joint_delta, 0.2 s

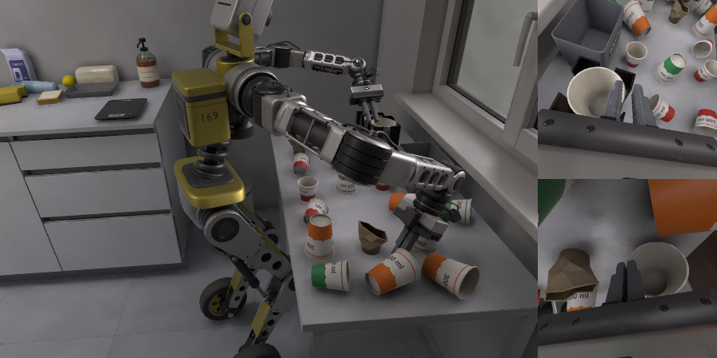R joints 88 85 -114 97 -88 94 9, 246 -488 792, -50 -2 -87, 3 -100 0, 3. L joints 82 26 -91 69 -45 63 -75, 509 -8 906, -18 -76 -62, -97 23 0, 15. Torso joints 353. Base. Camera -296 -1024 1431, 33 79 -51, 92 -40 -4

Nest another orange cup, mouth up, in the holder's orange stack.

R542527551545521575500497 L546518486595453484485505 B500500500
